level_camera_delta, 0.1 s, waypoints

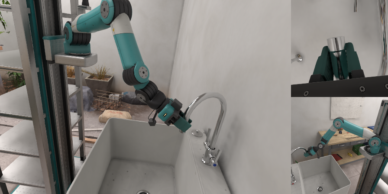R 182 314 519, 82 50 -27, 31 1 95, 24. Camera 1411, 4 39 92, 99 -10 0

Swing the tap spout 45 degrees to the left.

R494500550500503500494
